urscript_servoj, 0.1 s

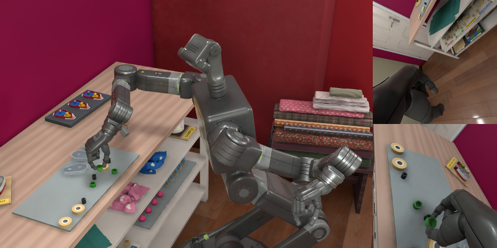R joints 102 25 -88 112 58 -80 74, 493 1 883, 0 0 -100, 96 26 0, 9, tips 15 29 125, 16 63 125, 6 44 68, -10 40 60, -21 40 54. L joints -51 -6 130 117 118 -110 -85, -121 465 921, 11 39 -91, -97 26 0, 12, tips 15 -27 124, 16 -65 126, 7 -44 74, -10 -40 66, -21 -39 59. Torso joints 183. Base. Camera 401 1533 1941, -13 -85 -51, -99 16 -1
servoj([1.7780, 0.4356, -1.5437, 1.9523, 1.0084, -1.4028, 1.2956]) # right
rq_move(231) # right
set_thumb([0.015, 0.029, 0.125]) # right
set_index([0.016, 0.063, 0.125]) # right
set_middle([0.006, 0.044, 0.068]) # right
set_ring([-0.010, 0.040, 0.060]) # right
set_little([-0.021, 0.040, 0.054]) # right
servoj([-0.8917, -0.1126, 2.2648, 2.0494, 2.0641, -1.9241, -1.4782]) # left
rq_move(223) # left
set_thumb([0.015, -0.027, 0.124]) # left
set_index([0.016, -0.065, 0.126]) # left
set_middle([0.007, -0.044, 0.074]) # left
set_ring([-0.010, -0.040, 0.066]) # left
set_little([-0.021, -0.039, 0.059]) # left
set_torso([0.183])
set_base([0.000, 0.000, 0.0000])

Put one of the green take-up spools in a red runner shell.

servoj([1.7990, 0.5400, -1.5290, 1.9731, 1.0390, -1.4109, 1.2712]) # right
rq_move(255) # right
set_thumb([0.015, 0.036, 0.123]) # right
set_index([0.016, 0.057, 0.123]) # right
set_middle([0.006, 0.044, 0.067]) # right
set_ring([-0.010, 0.041, 0.060]) # right
set_little([-0.021, 0.040, 0.055]) # right
servoj([-0.8920, -0.1131, 2.2653, 2.0497, 2.0652, -1.9239, -1.4777]) # left
set_thumb([0.015, -0.028, 0.124]) # left
set_middle([0.007, -0.044, 0.073]) # left
set_base([0.000, 0.000, -0.0002])
